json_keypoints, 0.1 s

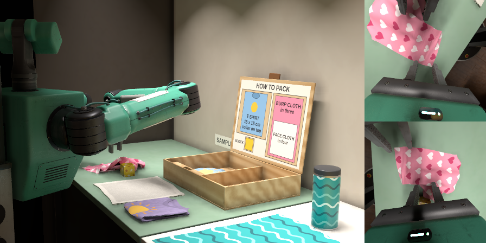R 534 101 91, 11 14 -98, 99 -9 10, 33. L 503 217 74, -5 -24 -97, -100 7 3, 38. Base. Camera -791 -1212 493, 80 59 -15, 59 -81 0
{"right": {"points": [521.0, 83.5, 209.2, 507.9, 103.1, 88.5, 560.8, 98.1, 93.8]}, "left": {"points": [508.8, 246.5, 190.4, 474.3, 219.4, 74.9, 532.4, 215.1, 73.3]}, "base": [0.0, 0.0, 0.000]}

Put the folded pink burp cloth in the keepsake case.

{"right": {"points": [532.0, 83.6, 212.7, 519.8, 98.6, 91.3, 572.9, 97.9, 97.7]}, "left": {"points": [506.2, 246.4, 193.2, 473.7, 218.2, 77.4, 532.0, 218.5, 75.7]}}
